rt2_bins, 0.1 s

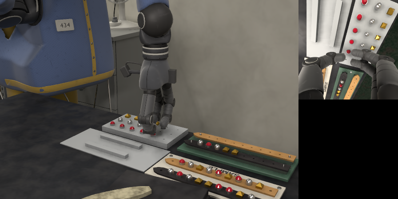R 742 -197 35, 1 0 -100, -40 92 -1, 13, tips 0 -19 159, 15 17 160, -15 17 160. Base. Camera 1313 -801 396, -66 68 -32, 72 70 0

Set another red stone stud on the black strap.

0 128 128 125 128 128 128 233 128 128 128 128 128 128 128 128 128 128 128 128
